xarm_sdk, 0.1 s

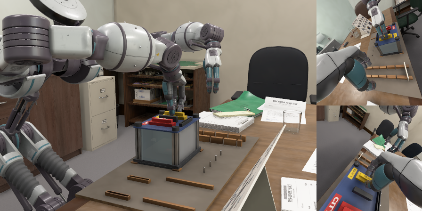R 657 33 925, 0 2 -100, -1 100 2, 19, tips 21 39 154, 34 78 155, 9 78 155. L 709 306 970, 0 0 -100, -46 89 0, 62, tips 22 -17 153, 34 -99 155, 9 -99 155. Base. Camera 1177 -1154 1223, -43 88 -21, 90 44 -1
right.set_servo_cartesian([657.4, 32.6, 925.5, 179.0, 0.2, -179.4])
right.set_gripper_position(134)
right.move_thumb(21.4, 38.7, 153.5)
right.move_index(33.5, 78.0, 154.7)
right.move_middle(8.9, 77.8, 154.5)
left.set_servo_cartesian([708.9, 306.2, 970.5, -180.0, 0.1, -152.4])
left.set_gripper_position(440)
left.move_thumb(21.6, -17.1, 153.1)
left.move_index(33.5, -99.1, 154.5)
left.move_middle(9.0, -99.1, 154.8)
base.move(0.0, 0.0, 0.0)

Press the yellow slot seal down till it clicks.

right.set_servo_cartesian([657.9, 33.1, 937.4, 180.0, 0.2, -179.9])
right.set_gripper_position(137)
right.move_thumb(21.6, 38.5, 153.5)
right.move_index(33.5, 78.5, 154.7)
right.move_middle(8.9, 78.1, 154.5)
left.set_servo_cartesian([708.8, 306.3, 970.9, -180.0, 0.1, -152.4])
left.set_gripper_position(438)
left.move_thumb(21.5, -17.3, 153.1)
left.move_index(33.6, -98.9, 154.5)
base.move(-0.1, 0.0, 0.0)
